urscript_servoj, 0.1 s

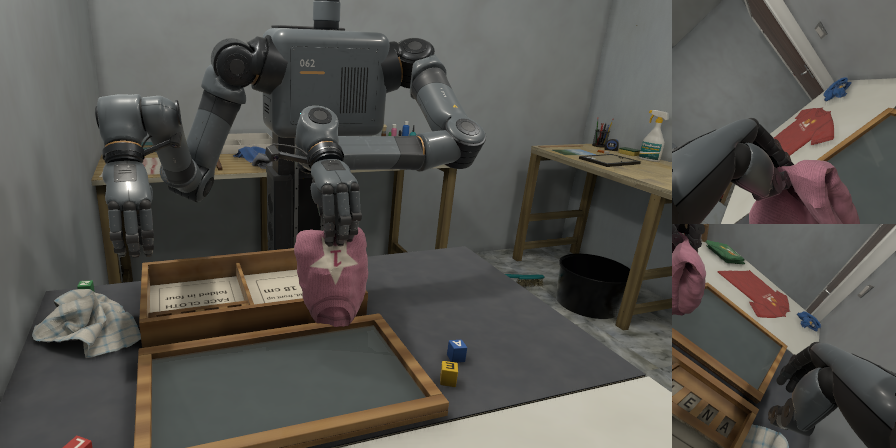R joints -6 20 26 129 33 -94 -8, 437 -438 198, -1 1 -100, 100 0 -1, 30, tips 17 24 124, 26 70 125, 6 70 125, -15 70 121. L joints 58 14 -75 98 2 -92 90, 550 -138 227, 34 -1 -94, -94 0 -34, 0, tips 13 -38 123, 24 -52 125, 6 -54 126, -13 -48 121. Torso joints 726. Base. Camera 1278 -391 541, -88 31 -36, 32 95 4
servoj([-0.0962, 0.3478, 0.4574, 2.2474, 0.5753, -1.6330, -0.1316]) # right
rq_move(175) # right
set_thumb([0.017, 0.024, 0.124]) # right
set_index([0.026, 0.070, 0.125]) # right
set_middle([0.006, 0.070, 0.125]) # right
set_ring([-0.015, 0.070, 0.121]) # right
servoj([1.0199, 0.2524, -1.3091, 1.7170, 0.0329, -1.5998, 1.5688]) # left
rq_move(255) # left
set_thumb([0.013, -0.038, 0.123]) # left
set_index([0.024, -0.052, 0.125]) # left
set_middle([0.006, -0.054, 0.126]) # left
set_ring([-0.013, -0.048, 0.121]) # left
set_torso([0.726])
set_base([0.000, 0.000, 0.0000])

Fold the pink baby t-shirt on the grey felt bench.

set_thumb([0.017, 0.023, 0.124]) # right
set_index([0.026, 0.071, 0.125]) # right
set_ring([-0.014, 0.070, 0.121]) # right
servoj([1.0199, 0.2529, -1.3083, 1.7177, 0.0338, -1.5995, 1.5682]) # left
set_thumb([0.020, -0.066, 0.111]) # left
set_index([0.023, -0.035, 0.117]) # left
set_middle([0.006, -0.044, 0.120]) # left
set_ring([-0.012, -0.049, 0.121]) # left
set_base([0.000, 0.000, 0.0004])
